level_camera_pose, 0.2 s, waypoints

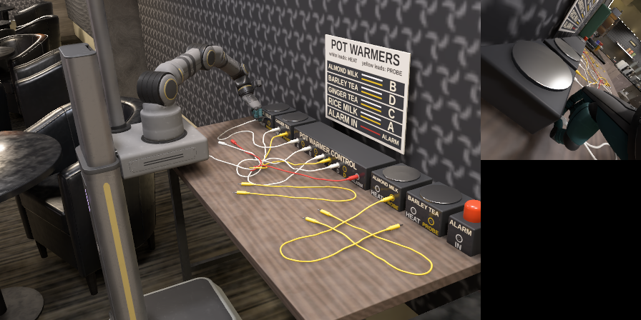R 25 668 1921, 10 99 3, 34 0 -94, 1, tips 13 29 90, 15 47 92, 5 38 53. Base. Camera 1513, -3 40 92, 100 7 0
R506667730510599503534500406001t500500500i500500500m500500500 B500500500

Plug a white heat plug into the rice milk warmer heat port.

R506667730509600503534500406000t499500500i500501500m500500501
